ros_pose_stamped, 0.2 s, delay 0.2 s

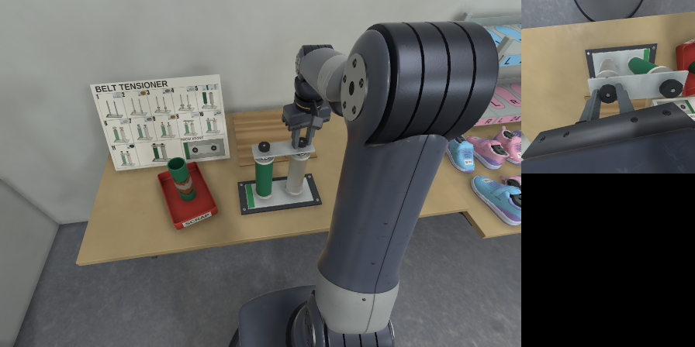R 503 -40 240, 0 0 -100, -22 98 0, 30. Base. Head -8 51. Camera 16 143 729, 62 -9 -78, -14 -99 0
pose: {position: {x: 0.5030, y: -0.0397, z: 0.2395}, orientation: {x: -0.111, y: 0.994, z: 0.000, w: 0.001}}
gripper: {position: 0.0295}
base: {forward: 0.0000, left: 0.0000, turn_left: 0.000}
head: {pan: -0.140, tilt: 0.890}

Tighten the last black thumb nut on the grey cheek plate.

pose: {position: {x: 0.5024, y: -0.0398, z: 0.2393}, orientation: {x: -0.102, y: 0.995, z: -0.005, w: -0.002}}
gripper: {position: 0.0395}
base: {forward: 0.0000, left: 0.0001, turn_left: 0.000}
head: {pan: -0.142, tilt: 0.889}
